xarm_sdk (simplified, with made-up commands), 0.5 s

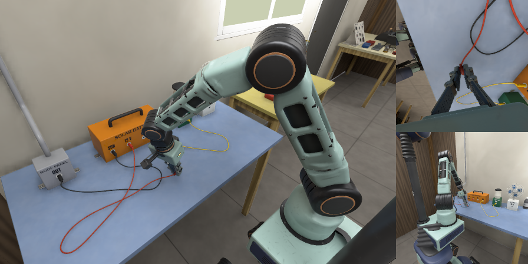R 451 164 63, 11 -30 -95, 93 36 -1, 11. Base. Camera -9 479 680, 59 -53 -61, -64 -77 6
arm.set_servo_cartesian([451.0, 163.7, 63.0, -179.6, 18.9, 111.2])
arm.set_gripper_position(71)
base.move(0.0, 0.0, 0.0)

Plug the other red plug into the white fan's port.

arm.set_servo_cartesian([497.7, 45.7, 72.1, -178.5, 19.5, 129.3])
arm.set_gripper_position(0)
base.move(0.1, 0.0, 0.0)
